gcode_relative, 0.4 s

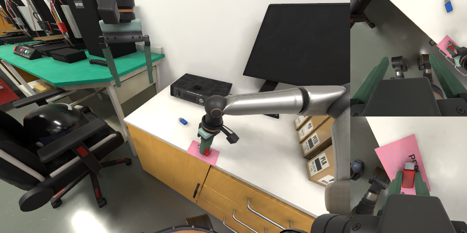R 379 -216 20, 0 -2 -100, 36 -93 2, 23. L 474 10 313, 0 0 -100, 0 -100 0, 80. Camera 121 -21 468, 73 -18 -66, -25 -97 0

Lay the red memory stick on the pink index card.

T1 G91 G1 X-0.1 Y0.2 Z-0.4 A0.0 B0.0 C0.0 S45.9
